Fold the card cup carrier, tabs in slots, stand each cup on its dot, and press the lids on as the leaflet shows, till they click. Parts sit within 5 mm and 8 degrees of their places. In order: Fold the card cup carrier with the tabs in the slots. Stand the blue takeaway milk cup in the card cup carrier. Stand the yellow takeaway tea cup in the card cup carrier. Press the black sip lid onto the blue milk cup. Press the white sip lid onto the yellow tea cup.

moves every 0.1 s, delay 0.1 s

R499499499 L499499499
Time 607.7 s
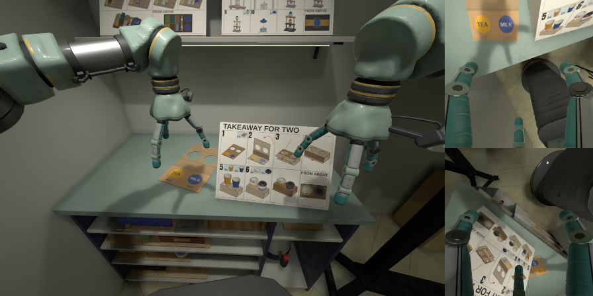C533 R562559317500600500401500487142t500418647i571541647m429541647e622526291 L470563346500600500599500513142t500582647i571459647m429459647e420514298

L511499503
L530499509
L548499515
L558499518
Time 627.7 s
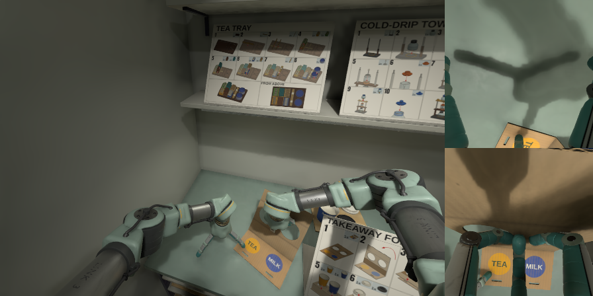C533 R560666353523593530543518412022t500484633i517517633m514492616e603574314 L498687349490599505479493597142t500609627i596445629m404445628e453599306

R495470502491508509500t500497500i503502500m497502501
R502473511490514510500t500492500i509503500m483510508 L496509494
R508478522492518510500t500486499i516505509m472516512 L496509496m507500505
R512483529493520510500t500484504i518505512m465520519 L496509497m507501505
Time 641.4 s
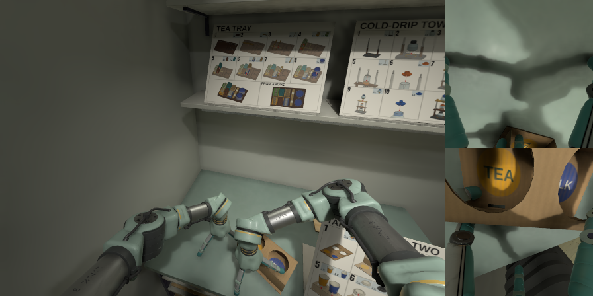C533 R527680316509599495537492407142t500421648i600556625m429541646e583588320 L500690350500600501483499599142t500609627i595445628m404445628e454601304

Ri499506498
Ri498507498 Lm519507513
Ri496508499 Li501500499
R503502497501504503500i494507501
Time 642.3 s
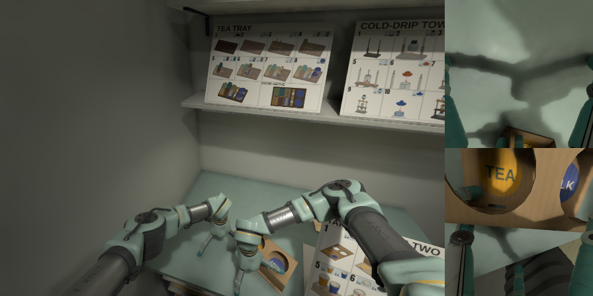C533 R527680316509599495537492408142t500421648i599559624m429541646e583588320 L500690350500600501483499599142t500609627i595445629m404445628e454601304

R505501500
R506501501i502499499 Li501499499m521507513
Ri503497499 Li501500499
R507502502i503496499
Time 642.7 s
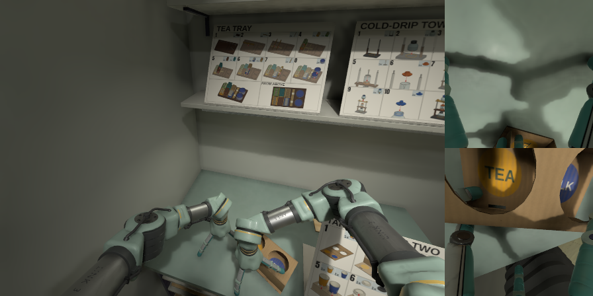C533 R527680316509599495537492407142t500420648i601558624m429541646e583588320 L500690350500600501483499599142t500609627i596444628m404445628e454601304

R507501502i499497502
R506501502501505502500i494500505
R505501502i491504505 Lm520507513
R504501501
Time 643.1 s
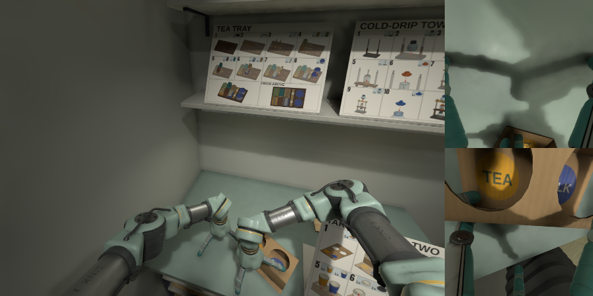C533 R528680317509599495536492407142t500420647i603554623m429541646e584588320 L500690350500600501483499599142t500609627i596445628m404445628e454602305

Ri491504505
Ri490505505
Ri489506505
Ri489506505 Li500499500
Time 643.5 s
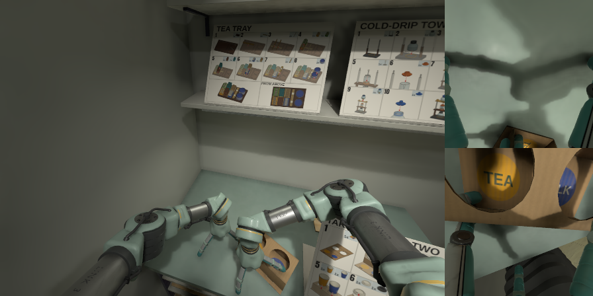C533 R528680317509599495537491407142t500421648i600557624m429541646e584588320 L500690350500600501483499599142t500609627i596445628m404445628e454602305

R501498498500504500500t500504499i464479522m508496500
R498491496497499496500t500508498i462476521m511494500
R494480492496498494500m510494500 Lm520508513
R489469489497500497500t500505499i468481515m510494500
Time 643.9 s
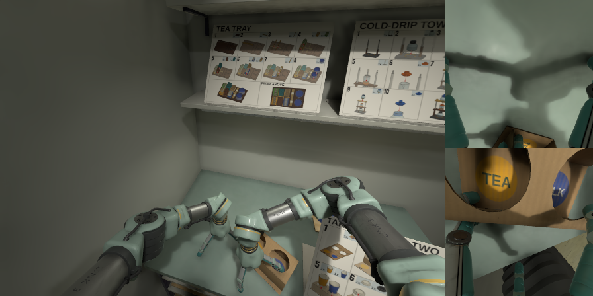C533 R528678317514599493538488409140t500428647i579545640m438536647e582586321 L499690351500600501483499599142t500609627i596444628m405444628e454602305

R492458492498506498500t500503500i495498504m510494500 L494506498502501506500i499501500
R498453502500514500500i501502502m509495500 L497500498501501504500m518510513
R506455513502519501500t500502500m504498500 L499495499501500503500
R512461522503520502500t500503500m503498500 L501492500501500501500m516510512
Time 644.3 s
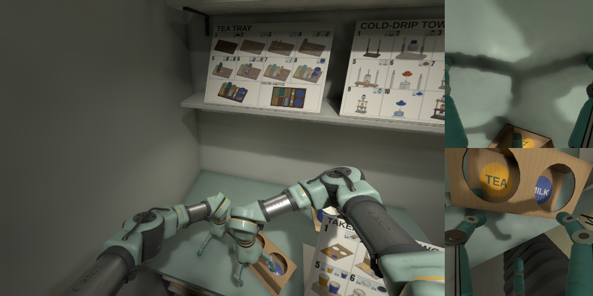C533 R527666315516598489531485406120t500432647i567538646m449529647e580580323 L499690350501600500484500599142t500609627i594445630m409444631e454601304

R514466526503519502500t500506500 L501491500501500501500m512509510
R516470527503518502500t500509500m501499500 L500492500m508508507
R515471527504518502500t500505501i492496502m507496500 L497495501500500501500m503505503
R516472527504518501500t500515501i473484504m525486497 L493497504m498502500
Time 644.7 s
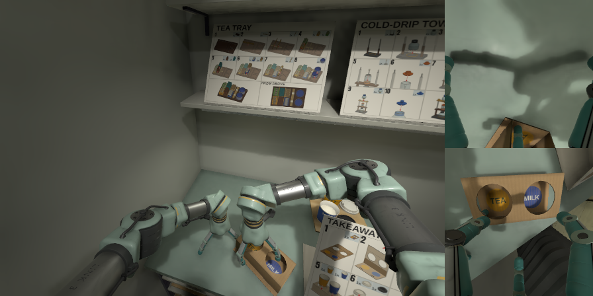C533 R531655323511599490510489401113t500440647i567538647m451528647e589573321 L499687350502600500484500599142t500609627i593446631m418451639e452600305

R515471527504519501500t500499500i495497500m499501500 L488497507501500501500m496500498
R515471528503519502500i496497498e516482494 L484496510m493498496
R515471528504518502500t500494499i500500497 L480491513501500502500m491495493
R515472528504518502500t500501499i495497498 L476484516501500502500m491494492
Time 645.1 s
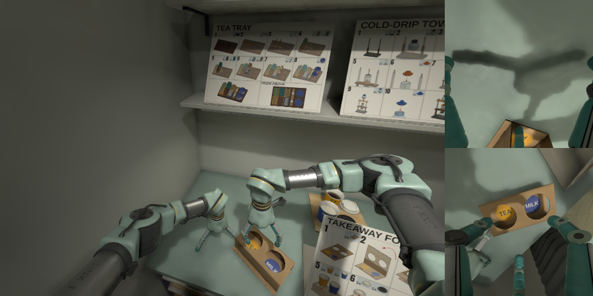C533 R536647331508599492492493401097t500442647i554531649m457525647e596567319 L497687352501600500484500599142t500609627i593446631m414451637e451599305

R515472527504518502500t500511499i490494500m512493499 L479473517
R515472527504518502500t500524498i475486498m528484495 L487462517
R515471527503518502500t500499500i501500500m497502500 L500453516500500499500
R516471527504518502500m487507501 L509448515
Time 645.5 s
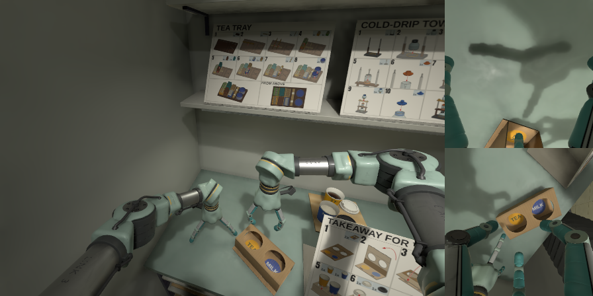C533 R541638341504600495472496404076t500452646i542524647m464521646e601562316 L490680358499600501484499599142t500609627i593446631m405445630e448594307

R516471528504518502500i512507500 L516446514
R516472527504518502500 L520445513
R512476522503515501500 L519454510
R507485513 L511470505
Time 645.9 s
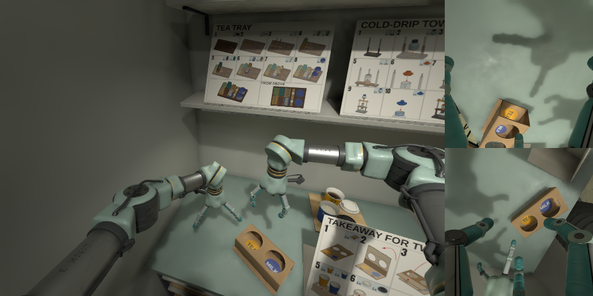C533 R547628352500600499451499413096t500444647i548528647m451528647e605558314 L495661364500600501484499599142t500609627i593446631m405445629e451584311

R502492506
hold
L499498498
hold
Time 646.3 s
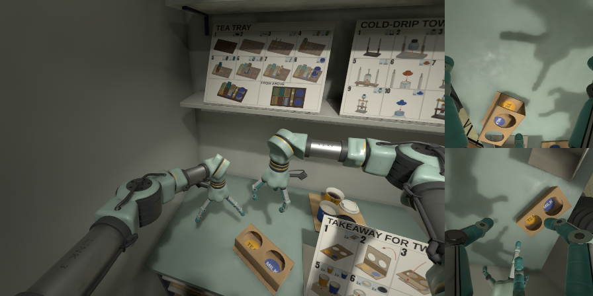C533 R548626354500600500446500416096t500444647i548528647m451528647e605556314 L497656366500600501484499599142t500609627i593446631m405445629e454579312

hold
hold
R500499497
L499499497
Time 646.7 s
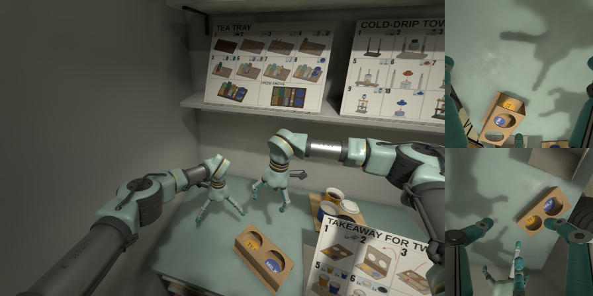C533 R548626354500600500446500416096t500444647i548528647m451528647e605556314 L498656366500600501484499599142t500609627i593446631m405445629e454579312

hold
hold
hold
hold
B497497504
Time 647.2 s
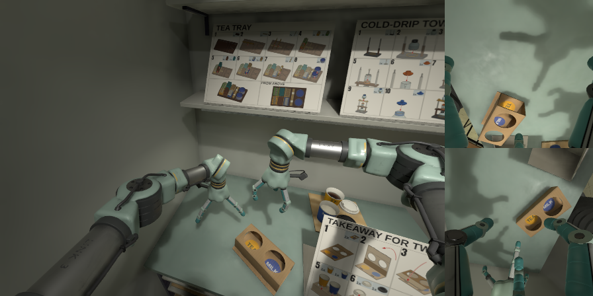C533 R548626354500600500446500416096t500444647i548528647m451528647e605556314 L498656365500600501484499599142t500609627i593446631m405445629e454580312

B492492511
B486486519
B480480526
B473475533
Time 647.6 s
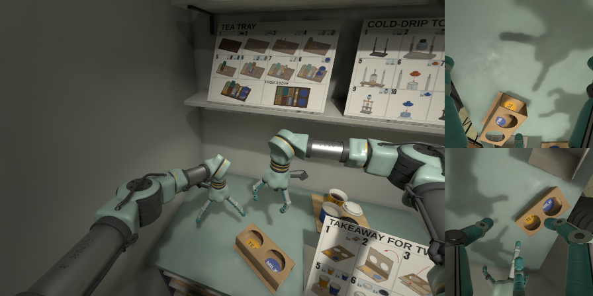C533 R549626353500600500446500416096t500444647i548528647m451528647e607556312 L499657365500600500484500599142t500609627i593446631m405445629e455579311

B468469540
B464464546
B461460552
B457457557
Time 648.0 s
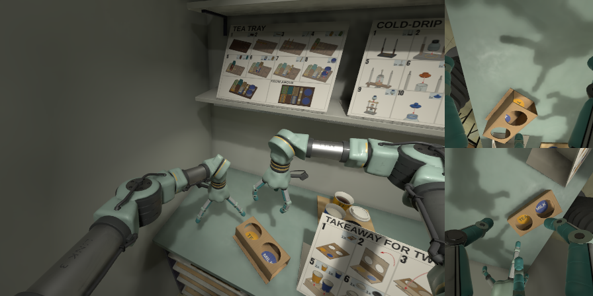C533 R549625354500600500446500416096t500444647i548528647m451528647e607556313 L498656365500600501484499599142t500609627i593446631m405445629e454579312

B454453561
B452450564
B451448566
B450447567
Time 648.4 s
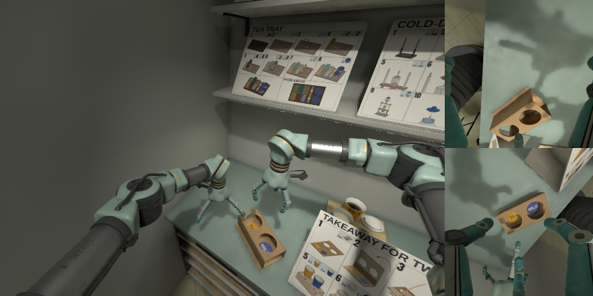C533 R549626354500600500446500416096t500444647i548528647m451528647e606556313 L498656365500600501484499599142t500609627i593446631m405445629e454580315

B449447567
B449447567
B451449566
B453451564
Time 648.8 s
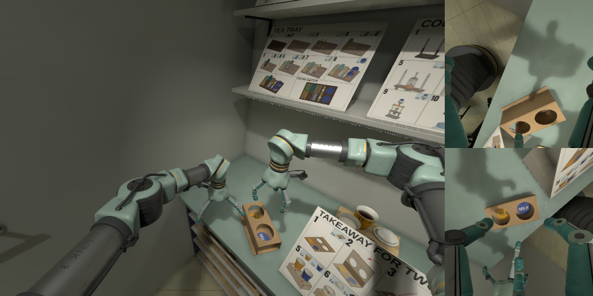C533 R548626354500600500446500416096t500444647i548528647m451528647e605556314 L498656366500600501484499599142t500609627i593446631m405445629e454580316

B455453560
B457456555
B461461550
B466466545
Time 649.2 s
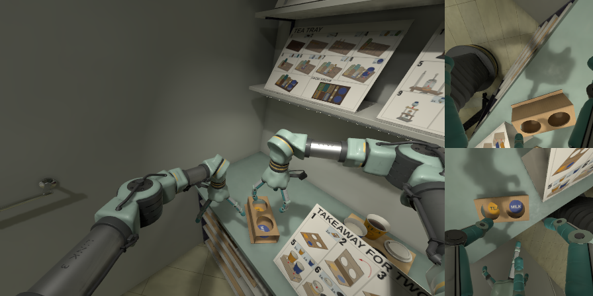C533 R548626354500600500446500416096t500444647i548528647m451528647e604556314 L498656366500600501484499599142t500609627i593446631m405445629e453580315

B471470539
B475475532
B480481525
B487488517
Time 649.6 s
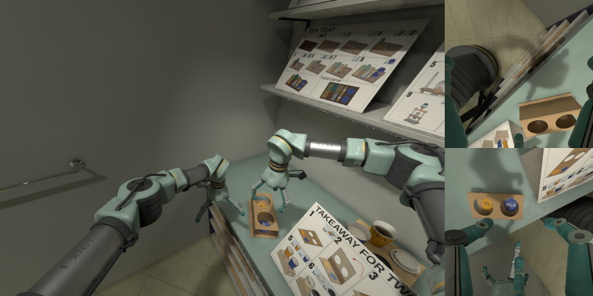C533 R548626355500600500446500416096t500444647i548528647m451528647e604556315 L497656366500600501484499599142t500609627i593446631m405445629e453580314

B493494509
hold
hold
hold
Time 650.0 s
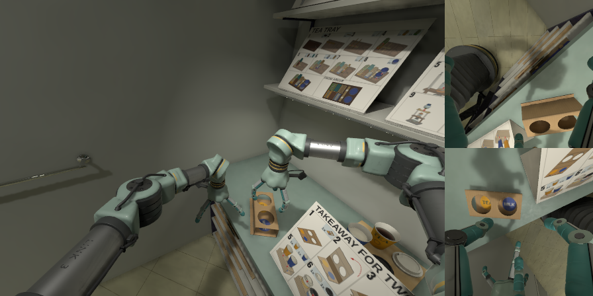C533 R547626355500600500446500416096t500444647i548528647m451528647e604556315 L497656366500600501484499599142t500609627i593446631m405445629e453580312

hold
hold
hold
hold
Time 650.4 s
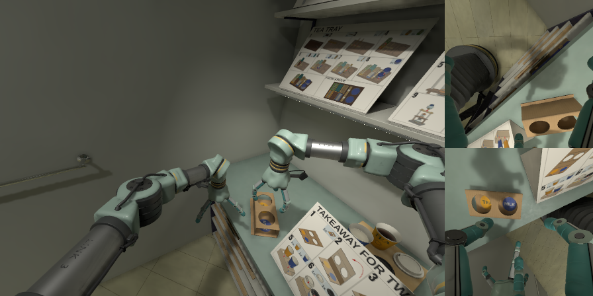C533 R548626354500600500446500416096t500444647i548528647m451528647e605556313 L498656365500600501484499599142t500609627i593446631m405445629e454580312

hold
hold
R499501499 L499500498
R500506498e498509501 L499506497e505509499
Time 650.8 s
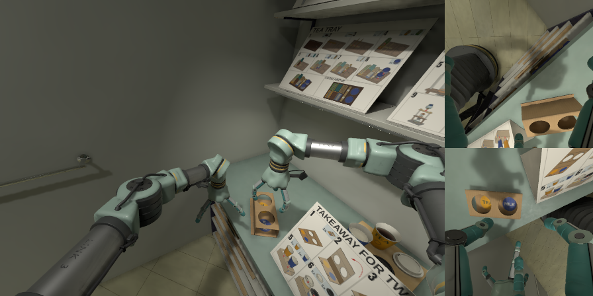C533 R548626354500600500446500416096t500444647i548528647m451528647e605556314 L498656365500600501484499599142t500609627i593446631m405445629e454580312

R500515498e498517501 L500514497e506517499
R500524498e498526501 L499525497e506526499
R499531499e497531502 L499530498e507532499
R499529499e497531502 L499529499e506532499
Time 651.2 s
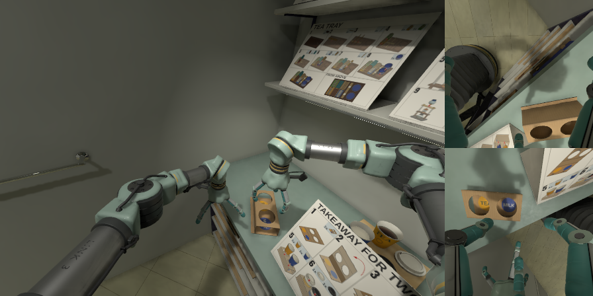C533 R548627354500600500446500416096t500444647i548528647m451528647e605556314 L498658365500600501484499599142t500609627i593446631m405445629e454579312

R499529499e498531502 L499529499e506532499
R499527499e498530501 L499527498e505530499
R499525498e498529501 L499525497e504529499
R499524498e498528501 L499524497e504528499
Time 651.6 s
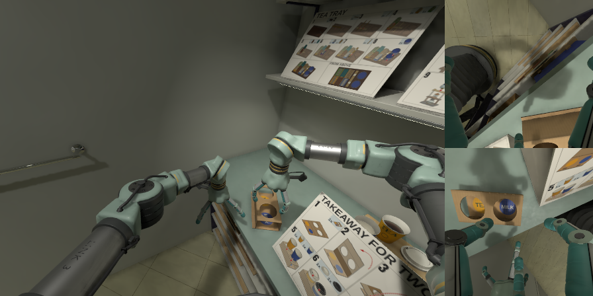C533 R548628354500600500446500416096t500444647i548528647m451528647e605557314 L498658365500600501484499599142t500609627i593446631m405445629e455581311

R499522498e498526501 L498522498e504526500
R499518499e498523501 L499517498e502523501
Le503514501
L499502498
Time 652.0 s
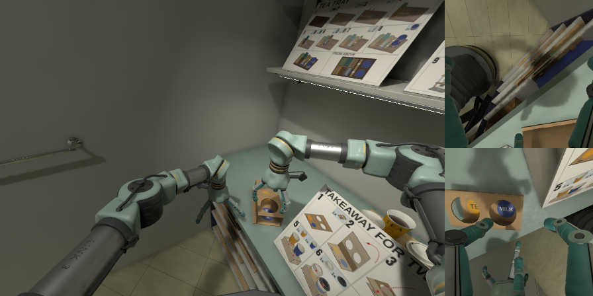C533 R548626354500600500446500416096t500444647i548528647m451528647e605556314 L498657365500600501484499599142t500609627i593446631m405445629e454579312

hold
hold
hold
hold
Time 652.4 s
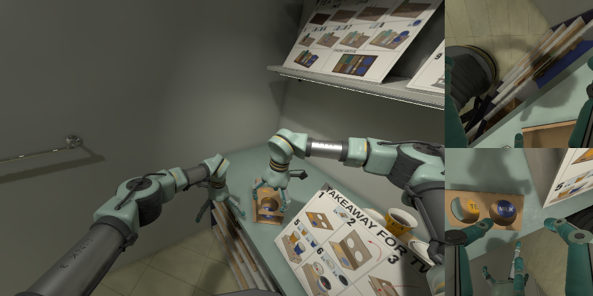C533 R548625354500600500446500416096t500444647i548528647m451528647e605556314 L498656365500600501484499599142t500609627i593446631m405445629e454579312

R517500512
R535500526500501500500
R552500537
R557500538
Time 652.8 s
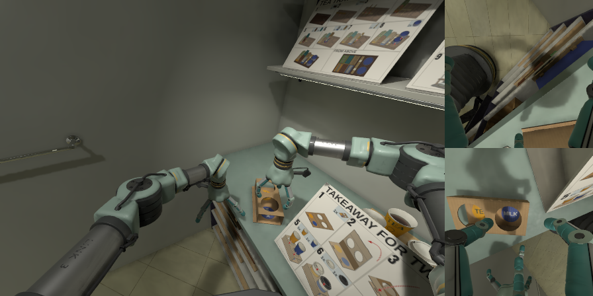C533 R555626359500600500446500416096t500444647i548528647m451528647e607556313 L498656365500600501484499599142t500609627i593446631m405445629e454579312

R561500533501501500500
R563500525501502500500
R566500513
R568501500500502499500
